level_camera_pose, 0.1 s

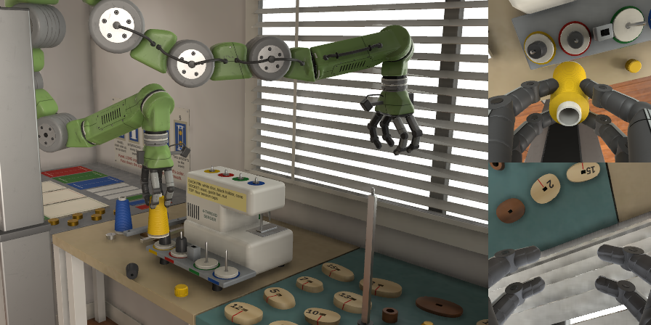R 367 274 1375, 7 99 7, -40 -4 92, 54, tips 18 -35 135, 18 35 134, -18 34 134, -18 -35 135. L -217 418 1404, 0 100 -1, 46 -1 -89, 21, tips 19 17 145, 18 -19 145, -18 -18 145, -18 17 145. Base. Camera 606, 0 22 98, 100 -1 0
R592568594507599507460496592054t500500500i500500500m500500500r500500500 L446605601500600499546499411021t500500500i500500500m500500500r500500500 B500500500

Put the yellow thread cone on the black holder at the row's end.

Ri500500501 L446601609499600500571500430006t499487494i500519492m500516493r500484494
